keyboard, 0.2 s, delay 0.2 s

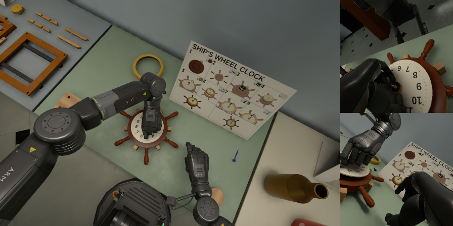R 109 692 70, -9 87 48, 2 -49 87, 30, tips 14 16 125, 15 77 125, 6 43 74, -10 40 66, -22 39 59. L -50 728 180, 0 100 0, 6 0 100, 16, tips 17 -25 107, 17 -68 107, 6 -44 74, -10 -40 66, -21 -39 59. Base. Camera 788, 6 95 32, 100 -6 0

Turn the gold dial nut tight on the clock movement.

R> x1 L> a1 r1 q23
